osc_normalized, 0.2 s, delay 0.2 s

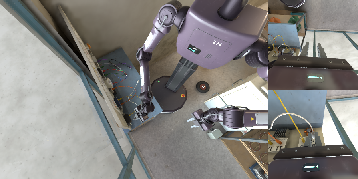R 560 -122 110, 41 -20 -89, 43 90 0, 11. L 407 198 284, 26 -14 -96, 48 88 0, 30. Base. Camera 632 -44 1125, -24 -21 -95, -56 83 -4

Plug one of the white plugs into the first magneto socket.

[0.061, -0.031, -0.003, 0.000, 0.000, 0.000, 1.00, 0.000, 0.000, 0.000, 0.000, 0.000, 0.000, 0.46, 0.000, 0.000, 0.000]
